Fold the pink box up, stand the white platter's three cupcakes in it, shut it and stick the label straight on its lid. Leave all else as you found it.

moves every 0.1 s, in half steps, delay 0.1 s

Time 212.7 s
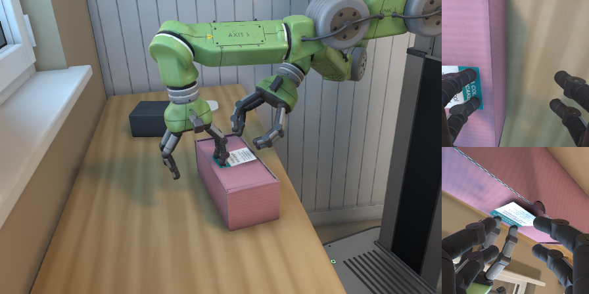C527 R512600449439565455577534445039t518472647i518528646m482527647r482472647e590589537 L483608436507600503405508469086t518550646i518449647m482450647r482550646e555540446

R504490526502498502500 L504510501
R504480554507496505500 L504500499i500506500
R494476578518486511500 L502490500m500498500
R479478588529474520500 L502484498i500504500m500501499
R472478593536468523500 L513484490497502507500i500499500
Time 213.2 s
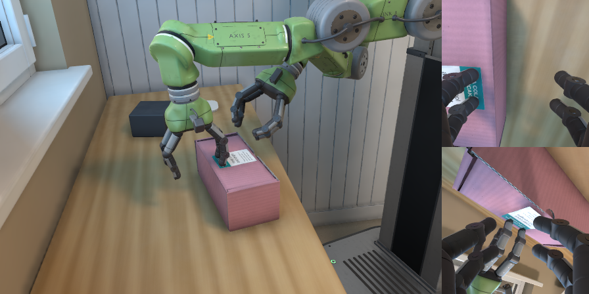C527 R511597459439566456578540451039t518472647i518528646m482527647r482472647e592589542 L483608436507600503405507469082t518550646i518453647m482448647r482550646e556541446

R470480596536468525500 L524492484497500507500i500496499
R470480596536468527500 L522510487499500504500
R473482587536470525500 L511520494
R482488555525482516500 L504516499i500498500
L500504500
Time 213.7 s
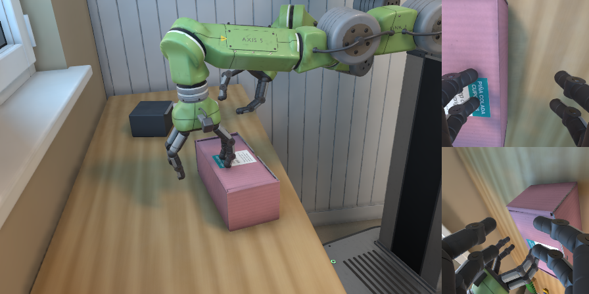C527 R503592485436566459574567494039t518472647i518528646m482527647r482472647e598589549 L486608433503600502405503469085t518551646i518450646m482449646r482550646e560548445

R500500502 L502492500
R502500500500500500500 L507482503
L528480510499500504500
L549490517497500509500
L542510512
